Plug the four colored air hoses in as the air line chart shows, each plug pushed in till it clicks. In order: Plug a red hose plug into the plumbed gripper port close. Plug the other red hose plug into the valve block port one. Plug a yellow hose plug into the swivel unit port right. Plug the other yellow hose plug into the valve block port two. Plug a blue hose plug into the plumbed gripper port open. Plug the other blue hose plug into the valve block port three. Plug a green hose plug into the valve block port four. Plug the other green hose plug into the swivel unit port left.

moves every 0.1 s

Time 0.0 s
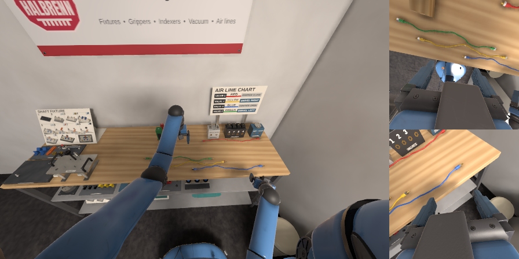C544 R601694340529568568591504458094e546658230 L478657381500600500600500508094e462623306

R500500500500500500460 L500500500500500500467
R500499502498499500460 L498502499501497501500
R500499506496498500460 L495505497501491502500
R500498508493498499500 L492509495502485504500
R500498509491497499460 L489512494504480505500
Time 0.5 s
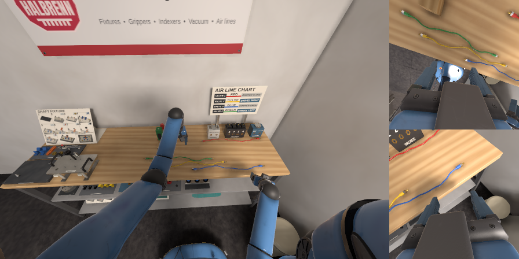C544 R601693342528573563592500460071e548659234 L475660379495600502597504525073e461626304

R499497509491497500460 L488514492505478505500
R499496506491498500468 L488514491505477505500
R498496503492498500500 L488513490505477505500
R498496500493499501500 L487513490506477505500
R498497497495499501500 L486513490507477505500
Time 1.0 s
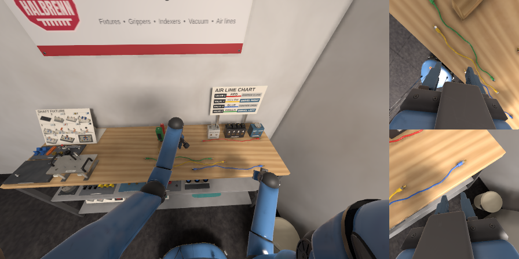C544 R600691345525581552593495464032e553660242 L468668374484598509576507565061e460635296

R498498495496499501500 L486512489507477504500
R497499493497500501500 L487512488508477504500
R497499491498500502500 L487511488509477504500
R496500488499500502500 L487511488509478503500
R496501487500501502500 L487510488509479502500
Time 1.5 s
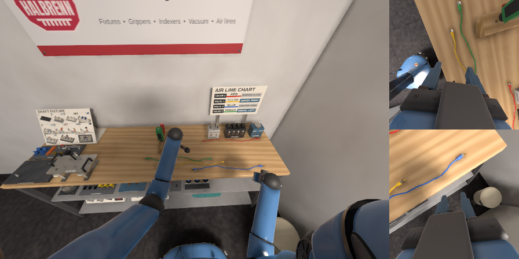C544 R598691340522584549593496464032e552659241 L461674368472595515541498591061e459643286

R496502488501501502500 L489508489508482502500
R497502490 L492506492506487502500
R498501494501500501500 L495503495503493501500
hold
hold
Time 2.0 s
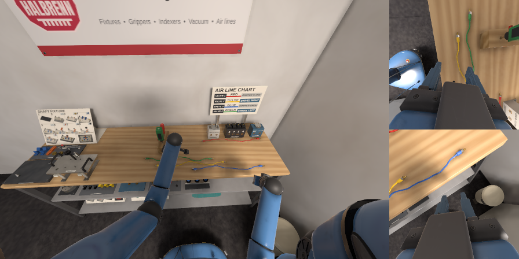C544 R597692336521584550593498464032e550659237 L458676365468593517525491596061e458646281

L500501500500500500500
B501499499
B505496498
B510492496
B515488494
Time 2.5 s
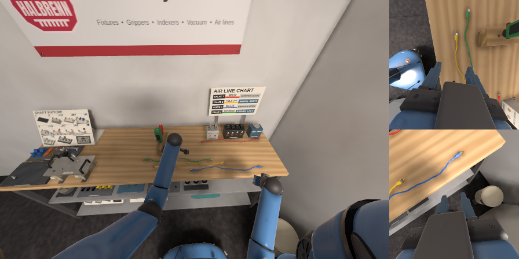C544 R598692337521584550593498464032e550659237 L458676365468593517525491596061e458646282

B519485491
B523481489
B526478488
B529476487
L501499500 B532474485
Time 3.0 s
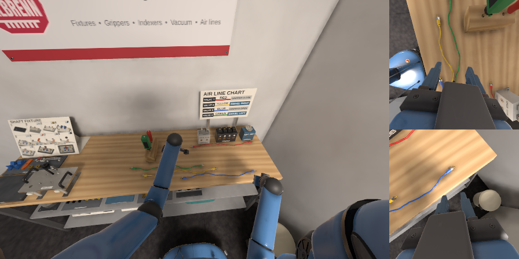C544 R597692336521584550593498464032e550659237 L458677365468593517525491596061e458646281

B534472484
B535471484
B536471484
B537471484
B536471483
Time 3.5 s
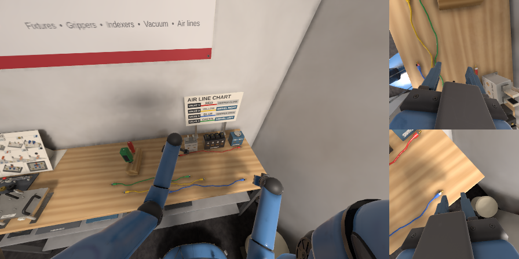C544 R597692336521584550593498464032e548659235 L458677365468593517525491596061e456646279

B534472484
B532473485
B530475487
B527478488
B523481489
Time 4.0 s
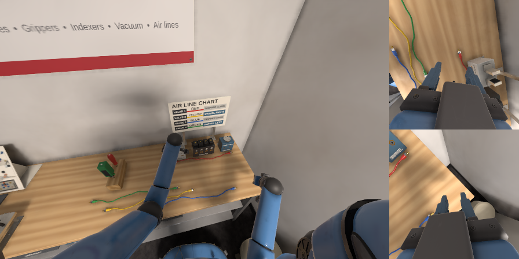C544 R597692336521584550593499464032e548659235 L458677365468593517525491596061e456646279

B519484491
B516488493
B511492495
B506495497
hold
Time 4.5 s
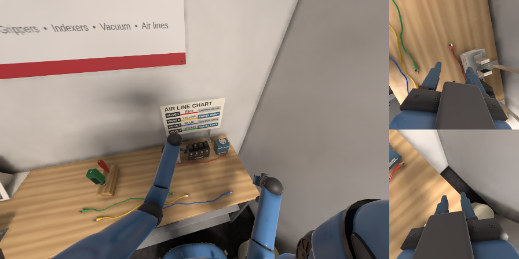C544 R597692336521584550593498464032e549659236 L458677365468593517525491596061e457646280

hold
hold
hold
hold
hold
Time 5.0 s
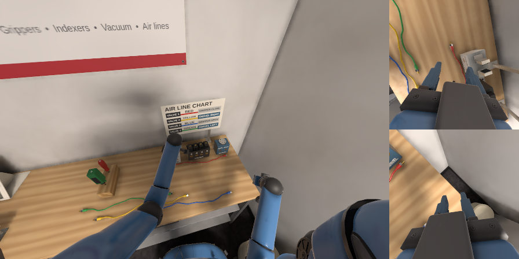C544 R597692336521584550593498464032e550659237 L458677365468593517525491596061e458646281

L497506499499496501500
L493511496499492503500
L490516494499488505500
L488521493498485506500
L487523494498484507500
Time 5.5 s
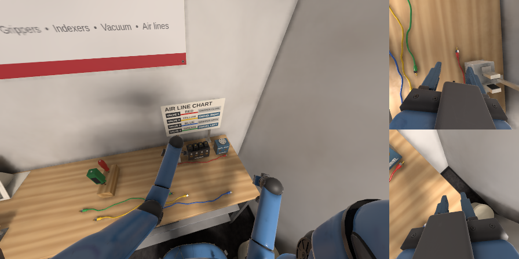C544 R597692336521584550593498464032e550659237 L454684363460591508508495600061e458646282

L487524494499485507500
L487526495500486507500
L487528496500487508500
L491525500500492505500
L496520505
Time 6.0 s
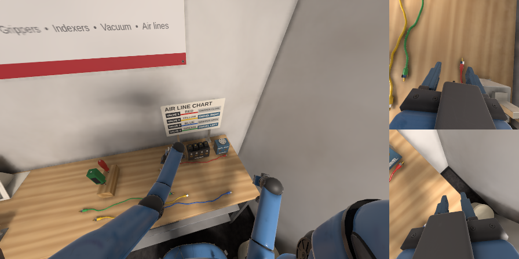C544 R597692336521584550593498464032e550659237 L447699361448585496484495599061e459643286

L499511504
hold
hold
hold
L497508501500499500500
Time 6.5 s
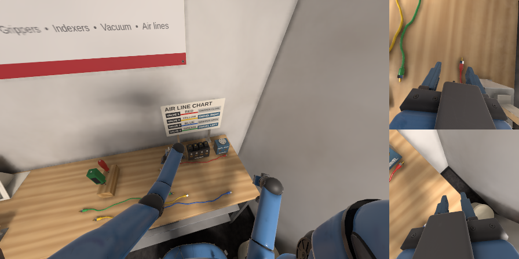C544 R597692336521584550593498464032e550659237 L447702362448585496484495599061e459643287

L493516503
L492520505
L493522505500499499500
L496520503
L498517502
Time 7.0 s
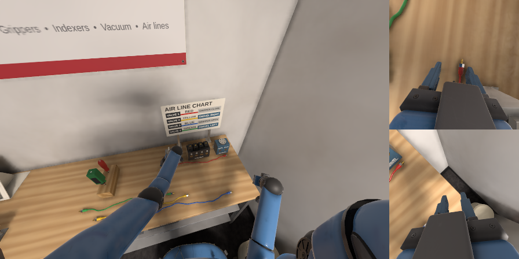C544 R597692336521584550593498464032e550659237 L444713364448585494482496598061e458639292

L499513502
L500510501
hold
L500501500
L500501500501500500460
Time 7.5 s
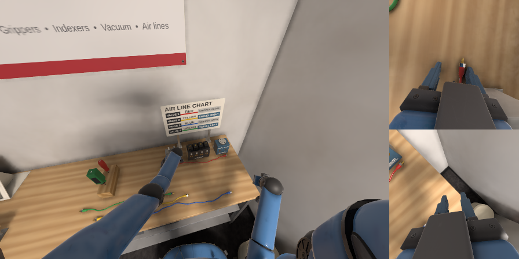C544 R597692336521584550593498464032e550659237 L443716365448586495482495598061e458636295

L500501500500500500460
L500501500500500500460
L499500501501500500460
L499501501500500500460
hold
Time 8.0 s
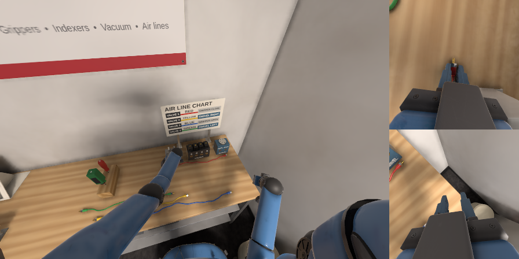C544 R597692336521584550593498464032e550659237 L443717364448586495482495598015e458636295

hold
hold
hold
hold
hold
R489501506499501501500 L497496499
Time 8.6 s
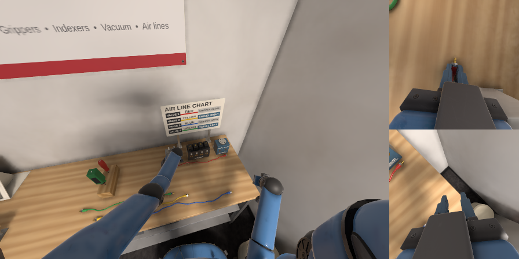C544 R597692336521584550593498464032e550659237 L443717365448586495482495598014e458636295

R478501511498502503500 L494492497500501500500
R471501515498502504500 L490490494
R469502516497502504500 L486489490500501501500
R468502516497503503500 L482489485500502501500
R467502516498504503500 L480489481500502500500
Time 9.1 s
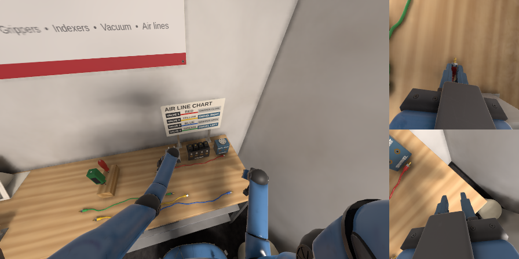C544 R582693344518587545591502459032e553659242 L437711360448585496485495599014e454644285

R467502516498504503500 L479489477500502500500
R468501516498504502500 L480489475
R469501516498505501500 L483492476500501501500
R468501517498505501500 L486494478
R468502517498506501500 L490497482500501500500
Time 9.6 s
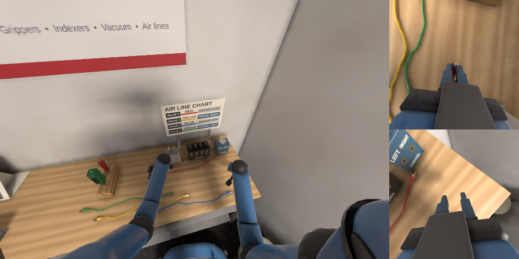C544 R564694354520589540587503451032e553659252 L427706348448585498488494599014e450653269

R468502517499507501500 L493500485
R466501517499507501500 L494502485
R462501518499508500500 L494502484
R459501520500510499500 L494502482499501500500
R456500522501512498500 L494502481
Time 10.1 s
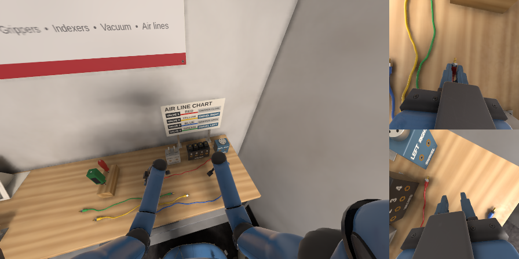C544 R544695364526590535578502437032e548656267 L424707338448586499489495599014e448656260

R455500522501512498500 L494502480
R455500521502512497500 L494502478
R455501520503512496500 L493501475500501500500
R458502518504511496500 L492499470
R473508511503507497500 L491497462500501501500
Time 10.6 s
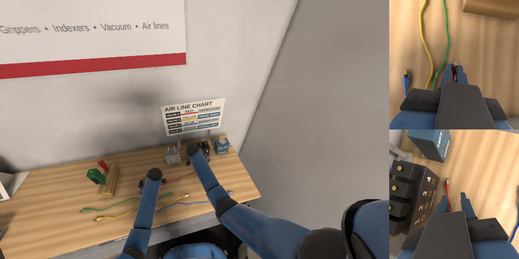C544 R520696375541586531561500421032e532647286 L420708325449586499490495599014e447659245

R488513504 L491495457500502501500
R497512500 L493494462
R500508499 L496495474
R501504500 L498497487
hold
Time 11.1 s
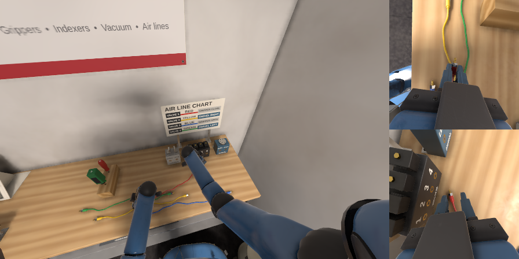C544 R517701377542585531560500420032e529645289 L416705309448585501492495600014e446659229

R500501501500501500500
hold
R500499500 L500500500500501500500
hold
hold
